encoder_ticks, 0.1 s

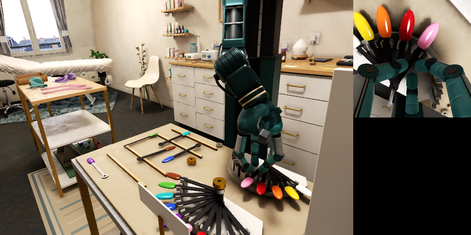R joints -26 23 81 35 -84 121, 470 257 65, 0 0 -100, -6 -100 0, 14, tips 0 -16 152, 12 7 152, -13 8 152. Torso joints 731. Base. Camera 942 423 377, -71 -61 -35, -63 77 -6
1756,2314,2966,2442,1098,3430,14,0,-16,152,12,7,152,-13,8,152,731,0,0,2048

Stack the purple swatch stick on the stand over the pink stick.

1766,2307,3003,2440,1083,3448,17,0,-16,152,16,9,154,-13,8,152,731,0,0,2048
